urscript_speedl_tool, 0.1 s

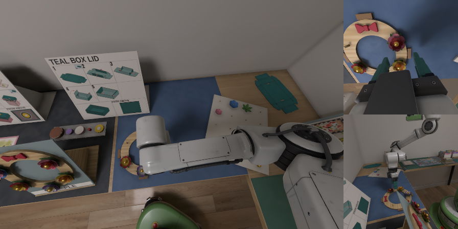R -54 515 83, 0 100 0, 97 0 23, 67. Base. Head 29 66. Camera 575, 0 91 41, 100 0 0

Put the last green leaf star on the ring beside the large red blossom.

speedl(in_tool([0.046, 0.242, 0.002, 0.00, 0.00, 0.00]), a=5)
rq_move(72)
set_base([0.000, 0.000, 0.00])
set_head([0.00, 0.00])
